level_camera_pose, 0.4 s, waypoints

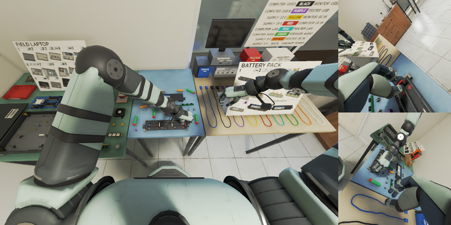R 270 442 321, -1 100 0, -94 -2 35, 12, tips 13 27 105, 20 51 106, 5 52 105, -8 33 56. L 93 579 284, 2 100 1, -100 2 -5, 7, tips 13 -30 104, 20 -49 105, 6 -49 105, -9 -34 55. Base. Head 0 58. Camera 608, 0 85 53, 100 0 0
R567611330499600500406498535012t500500500i500500500m500500500r500500500 L523645321502600501400502495007t500500500i500500500m500500500r500500500 B500500500 E500500

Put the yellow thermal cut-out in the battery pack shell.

Ri500501500 L522638323502600501401502484007
